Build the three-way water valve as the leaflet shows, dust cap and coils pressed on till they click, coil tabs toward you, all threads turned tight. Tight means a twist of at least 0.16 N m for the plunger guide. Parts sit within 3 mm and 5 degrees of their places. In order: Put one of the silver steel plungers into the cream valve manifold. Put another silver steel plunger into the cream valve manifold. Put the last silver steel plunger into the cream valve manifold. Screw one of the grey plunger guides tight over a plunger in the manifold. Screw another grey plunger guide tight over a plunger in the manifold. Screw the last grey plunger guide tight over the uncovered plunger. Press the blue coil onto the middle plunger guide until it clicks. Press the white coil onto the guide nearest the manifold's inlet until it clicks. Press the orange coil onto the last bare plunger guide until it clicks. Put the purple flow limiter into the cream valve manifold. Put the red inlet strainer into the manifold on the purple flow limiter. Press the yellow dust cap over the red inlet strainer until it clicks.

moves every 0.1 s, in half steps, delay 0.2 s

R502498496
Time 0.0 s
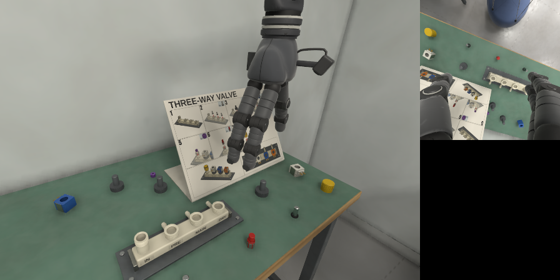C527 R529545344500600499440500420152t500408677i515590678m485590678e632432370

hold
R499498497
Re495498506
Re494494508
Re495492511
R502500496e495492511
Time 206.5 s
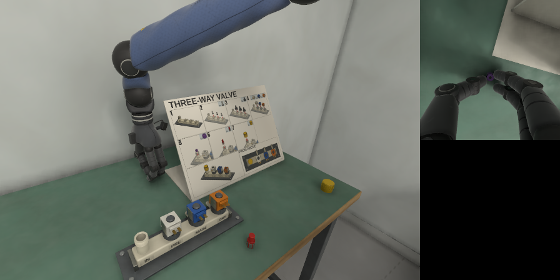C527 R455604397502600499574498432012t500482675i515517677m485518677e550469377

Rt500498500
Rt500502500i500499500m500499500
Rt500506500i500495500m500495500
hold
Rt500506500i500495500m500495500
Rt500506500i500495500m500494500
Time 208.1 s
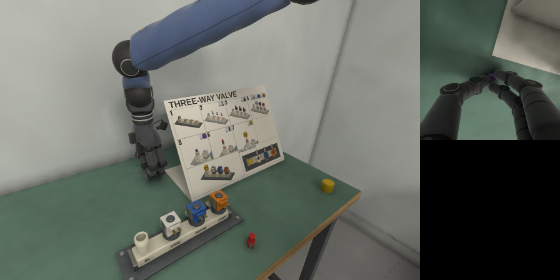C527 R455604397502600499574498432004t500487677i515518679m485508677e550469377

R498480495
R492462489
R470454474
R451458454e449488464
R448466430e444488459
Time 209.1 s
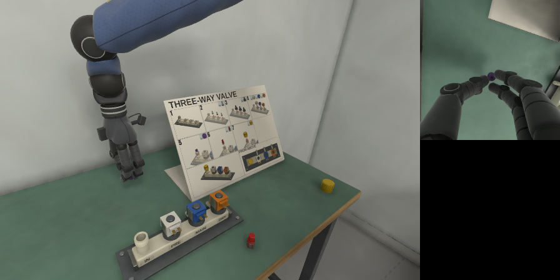C527 R444590372502600499574498432003t500487677i515517679m485508677e543460372

R542480401m500499500
R542480407i500499500e511486505
R527486440i500499500m500498500
Rt500502500i500499500
Ri500499500
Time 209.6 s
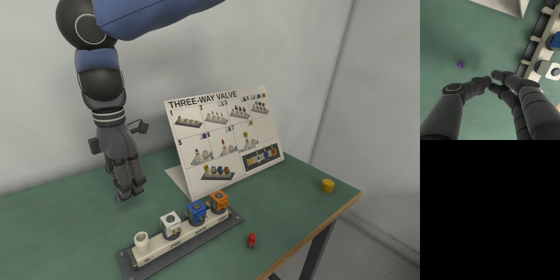C527 R454585348501600500574499432000t500492675i515511677m485507677e548455374

R501498498500500500500t500502499i500499500m500498499
R494500504t500499499i500501500m500501499
R484504514t500490501i500507501m500509500
R472510529t500483502i500512501m500515501
R464514542t500484501i500512501m500515501
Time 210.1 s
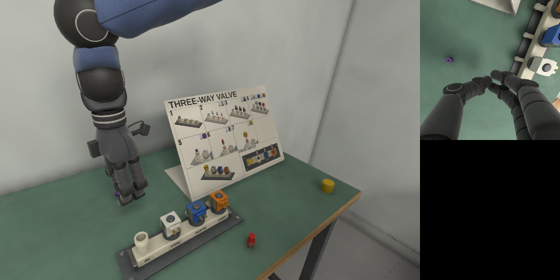C527 R452586350501600499574498432000t500490675i515512677m485509677e547456374

R456518552
R451522554t500496500
R451524554
R454524553
R463522544502500501500
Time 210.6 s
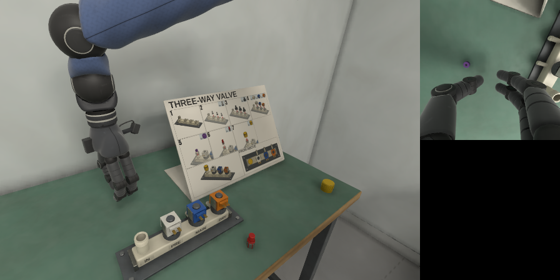C527 R442592363502600498574497432026t500475676i515524678m485523678e539463368

R472520529
R484514519
R492510507
R500506500
R502504496
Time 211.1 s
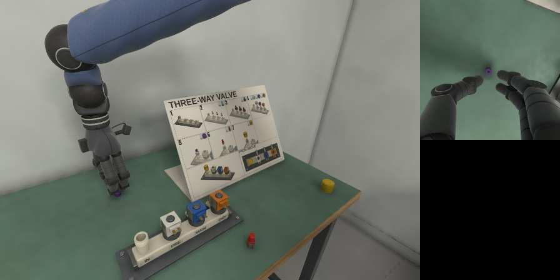C527 R433598373502600499574497432027t500474677i515524678m485524678e533469363

hold
hold
R499496497
hold
Rt500501500i500498500m500499500
R502500496t500502500
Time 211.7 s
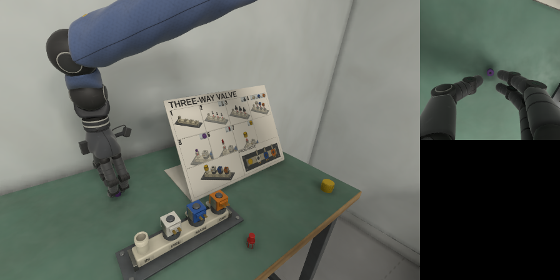C527 R433599373502600499574498432027t500475677i515524678m485524678e533469363

R503506499t500501500i500499500e492508494
R503508499t500501500i500499500m500499500
R501508498t500504499i500497499m500497499
R501510498t500501500i500499500m500499500
R501508498t500503499i500497499m500498499
R501508498t500500501i500500501m500501500
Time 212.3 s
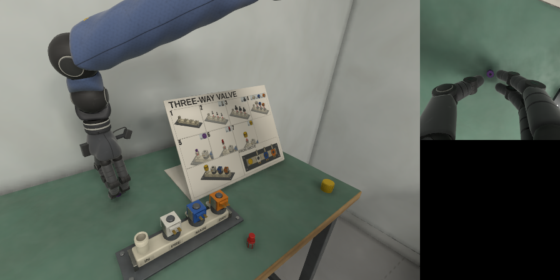C527 R434601373502600499574498432021t500478676i515521678m485521677e532470363

R501506498t500503500i500498500m500498500
R502506496t500504499i500497499m500497500
R500504496t500501500i500499500m500501501
R499504497t500498501i500501501m500500501
R501502498i500502501
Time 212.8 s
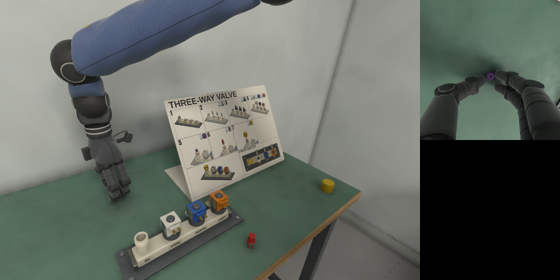C527 R434604373502600499574498432016t500481676i515518677m485520677e532472363

R501496498
R502496496
hold
hold
hold
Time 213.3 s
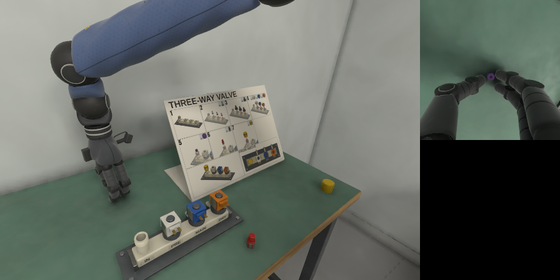C527 R434604373502600499574498432019t500479677i515520678m485520678e532472363

hold
Rt500501500i500498500m500499500
Rt500506500i500494500m500494500
hold
Rt500506500i500494500m500494500
Rt500501500i500499500m500494500
Ri500499499m500494499
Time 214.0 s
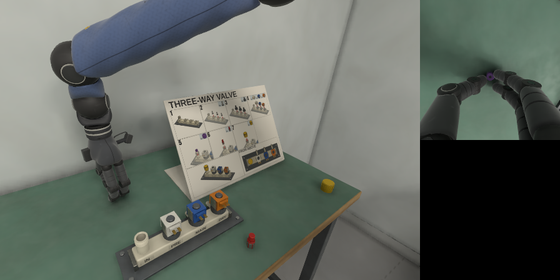C527 R433604373502600499574498432010t500483677i515516679m485515678e532472363

Rt500500499m500494500
Rt500504498i500496498m500499499
Rt500507498i500493498m500498499
Rt500507498
Rm500499499
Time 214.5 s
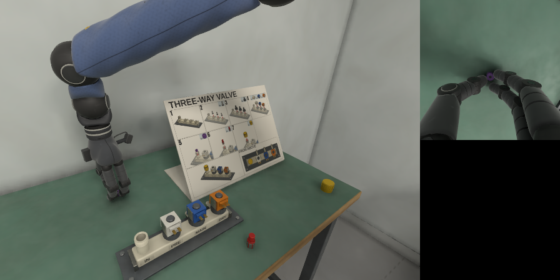C527 R434604373502600499574498432006t500484677i515516678m485509677e532472363

hold
hold
R504480493
R510462485
R525452463
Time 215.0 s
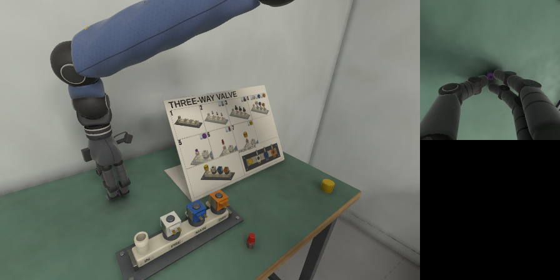C527 R434603372502600499574498432004t500485677i515517679m485507676e532471363

R538450441
R548452426
R552454417
R557460412e527472518
R555464411e522474513
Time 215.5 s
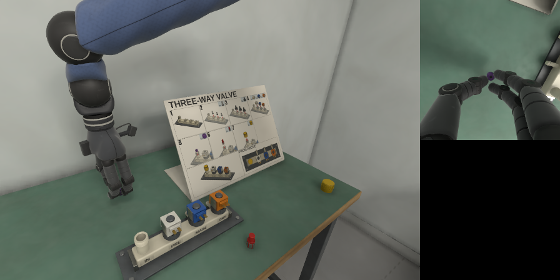C527 R446589354501600500574499432004t500485676i515517679m485507676e542461371

R556466409e522480513
R558468410e519486512
R557474412e511488505
R553484415
R541498431
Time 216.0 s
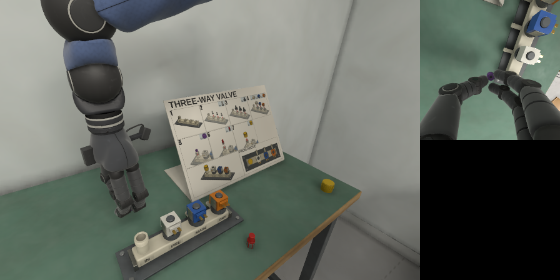C527 R460582333501600500574499432004t500485676i515517679m485507676e549453375

R527512453
R515518474
R505516489
R502510496t500504499i500492497
hold
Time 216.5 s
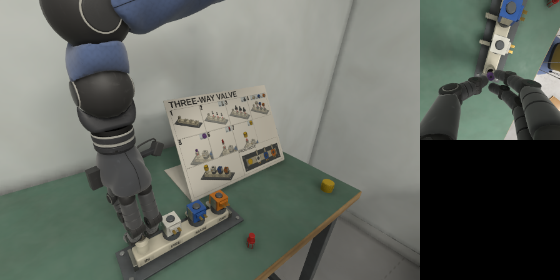C527 R467585323502600499573498432004t500485676i515517679m485507676e549456375

R500498496
R500498496
hold
hold
R501500498
R501502498
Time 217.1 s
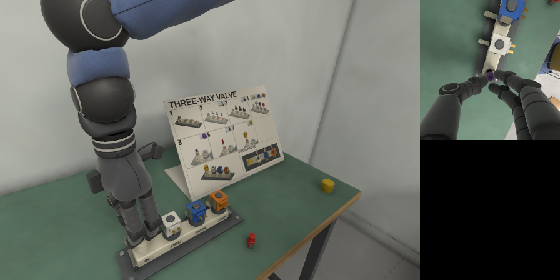C527 R467586322502600499574498432004t500485677i515516679m485507676e549456375

R499504497
R499506497
hold
R502504496
R502504496
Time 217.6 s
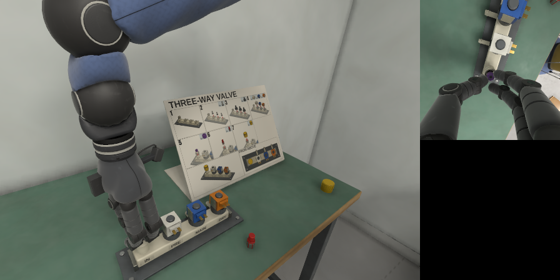C527 R467587323502600499574498432004t500485677i515516679m485507676e549457375

R501498498
hold
hold
R500498496
hold
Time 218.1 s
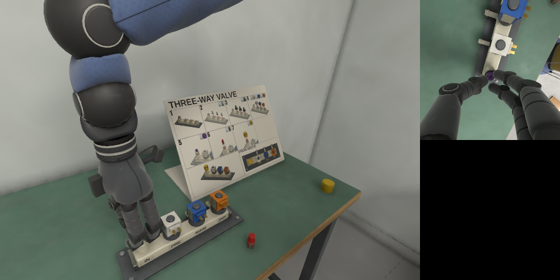C527 R467588323502600499574498432005t500485677i515516679m485507676e549458375

hold
hold
Rt500502499i500497499
Rt500499500i500501500
Rt500498500i500502500m500502500
Rt500497500i500503500m500504500
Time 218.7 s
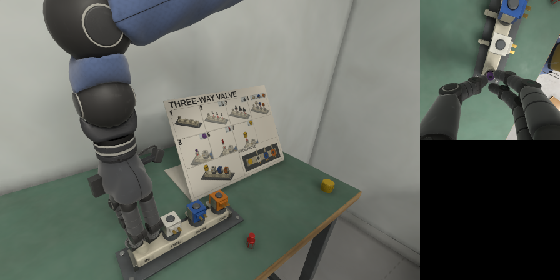C527 R467588323502600499574498432006t500484677i515517679m485507676e549458375

Rt500496500i500504500m500505500
Rt500493500i500507500m500512501
Ri500504499m500511501
hold
Rm500504501
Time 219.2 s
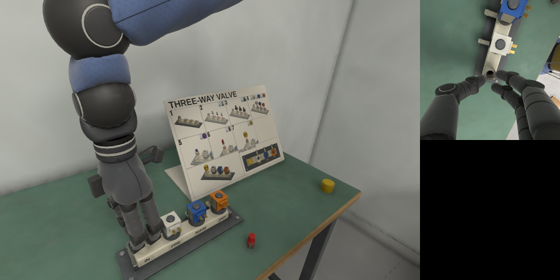C527 R467588323502600499574498432021t500477677i515523678m485518677e549458375

hold
Ri500499500
Rm500501500
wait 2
R501478498t500499499i500501500m500502500
R508458497500498500500
R537452503501494498500m500501500
R568460507501490498500i500501500
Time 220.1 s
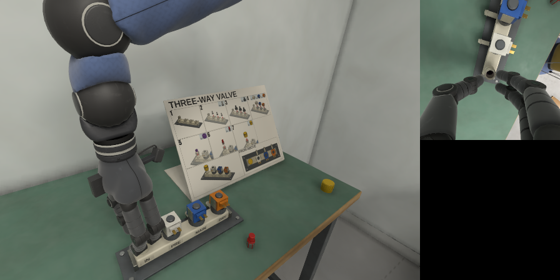C527 R467585323502600499574498432025t500475677i515523678m485523678e550455376

R591478509501486498500
R603492513500484496500e565486535
R607504513501482494500e567490535
R606512512501480494500e563498531
R606518512501480494500e566506533
